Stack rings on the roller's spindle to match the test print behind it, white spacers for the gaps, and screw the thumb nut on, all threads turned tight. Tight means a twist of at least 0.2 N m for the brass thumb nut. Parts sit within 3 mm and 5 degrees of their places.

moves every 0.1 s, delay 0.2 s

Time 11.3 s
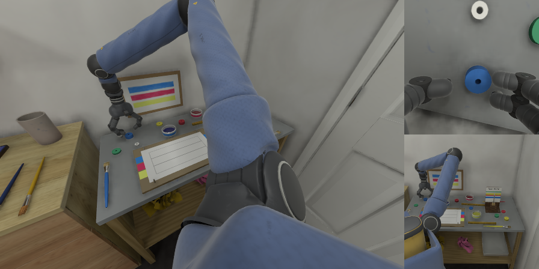C538 R394616411500600500427500432048t500464659i515535660m485535660e494483400 E437537

hold
hold
hold
R500499499
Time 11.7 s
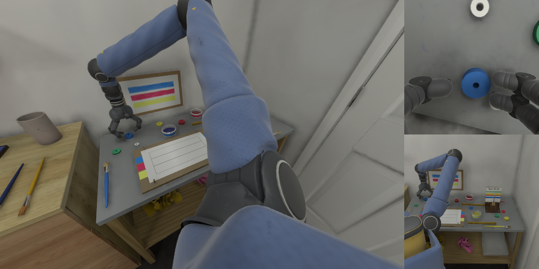C538 R393619411500600500428500430048t500464659i515535660m485535660e494485401 E437537

R498500498
R497502498
R496503499
R497503499
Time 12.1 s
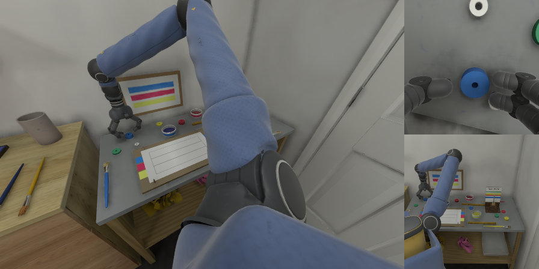C538 R392619411500600500428500430048t500464659i515535660m485535660e493485401 E437537

R499503499
R500503499
R500504499
R500504499
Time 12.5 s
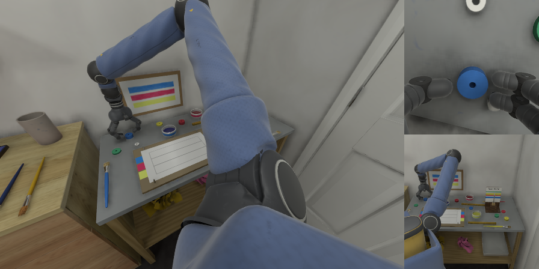C538 R392621411500600500428500430048t500464659i515535660m485535660e491486401 E437537

R500504499
R500503499
R500504499
R501504499
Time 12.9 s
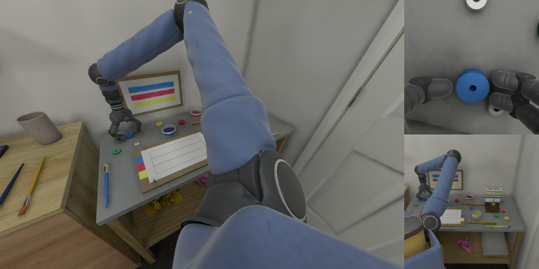C538 R391624411500600500428500430048t500464659i515535660m485535660e491487401 E437537

hold
hold
R500498498
hold
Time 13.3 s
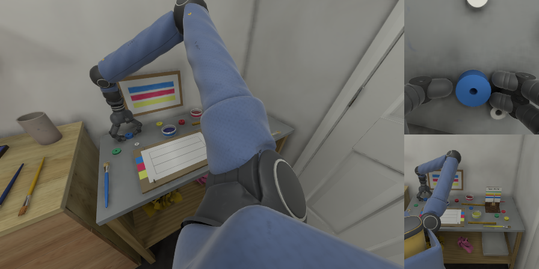C538 R392625411500600500428500430048t500464659i515535660m485535660e490488402 E437537

Rt500503500i500496500m500496500
Rt500511500i500488500m500488500
hold
R500498499t500506500i500495500m500495500
Rt500499499i500500499m500500499
R500499499t500501498i500498498m500498498
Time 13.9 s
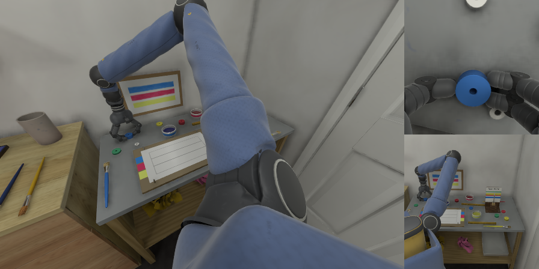C538 R391625411500600500428500430033t500471660i515527661m485527661e490488402 E437537

Rt500503497i500496498m500496498
Rt500505497
Rt500505498i500496499m500496499
hold
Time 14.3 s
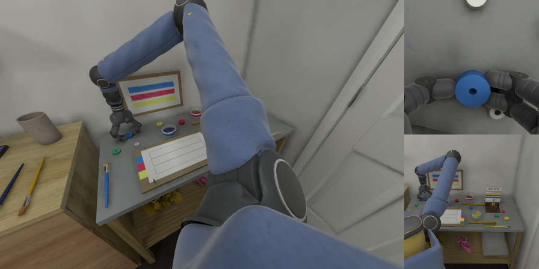C538 R391625411500600500428500430034t500470658i515527660m485527660e490488402 E437537

hold
R501488499
R502477499
R507464500
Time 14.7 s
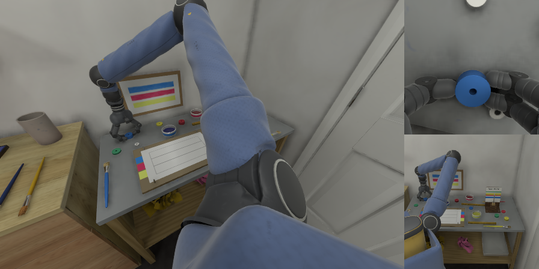C538 R391625411500600500428500430033t500471658i515527660m485527660e490488402 E437537

R514456502
R525455505
R534458508
R541464510500501499500
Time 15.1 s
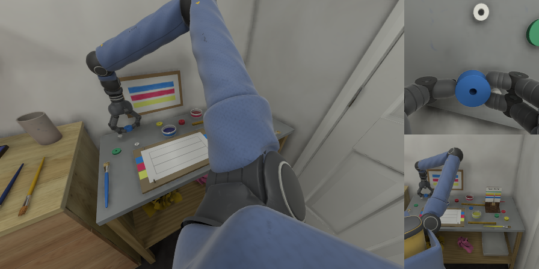C538 R397608412499600500428500430033t500471658i515527660m485527660e500480399 E437537

R545470511500502499500e545497502
R548476512500502499500
R550479512500502499500
R551482512500503499500
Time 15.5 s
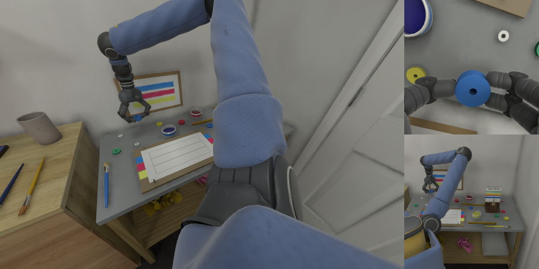C538 R412596416499600500427499432033t500471658i515527660m485527660e515477399 E437537

R552484512500503499500
R553485513501503499500
R553485513501503499500
R552485512500503498500
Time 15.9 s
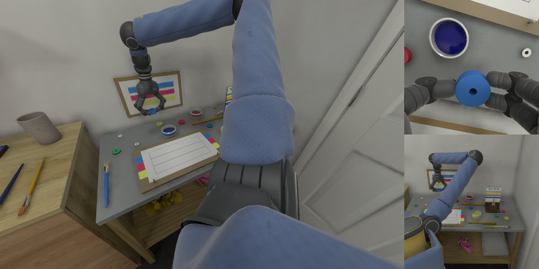C538 R434589422499600500425499434033t500471658i515527660m485527660e538479399 E437537

R552486512500503498500
R549487511500503498500
R546487511500503499500
R544487510501503499500e531498486
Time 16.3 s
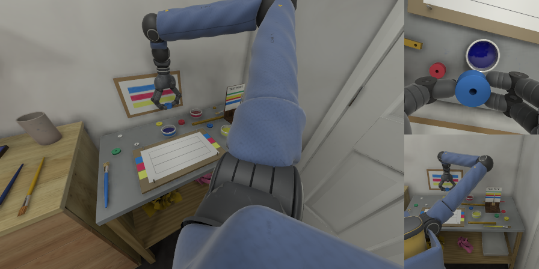C538 R457583428499600500422499438033t500471658i515527660m485527660e563486397 E437537

R544487510501503498500e526476473
R547485510501503498500e521460463
R550485512500503499500e519455457
R552486513500503499500e514453453
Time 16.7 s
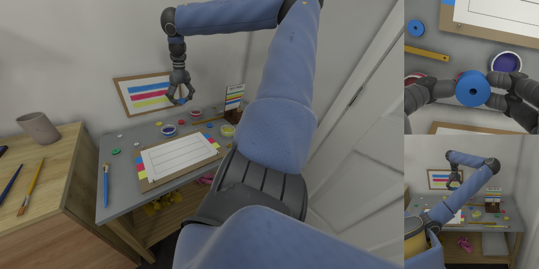C538 R476578432499600500419500441033t500471658i515527660m485527660e576479387 E437537

R553488513500504499500e511460457
R553489513501504500500e516477467
R553490514501503500500
R553492515501503500500
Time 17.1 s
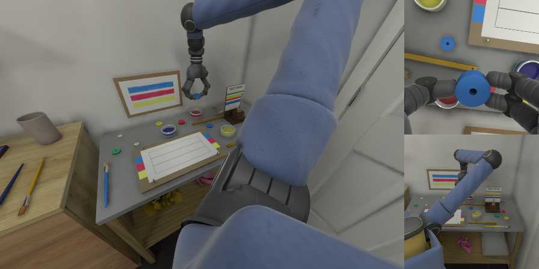C538 R498574439500600500416499445033t500471658i515527660m485527660e583463369 E437537

R552493515500503499500
R552494515
R551496514500502499500
R552497515501502499500
